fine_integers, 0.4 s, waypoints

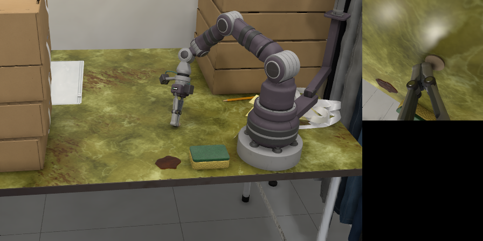R 274 55 771, -19 49 -85, -6 -87 -48, 0. Camera -434 1028 1470, 50 -71 -50, -80 -60 4
27416,5510,77051,-26184,96,2680,0

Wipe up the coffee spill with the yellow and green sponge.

25321,6555,80706,-27511,-2989,2096,4000
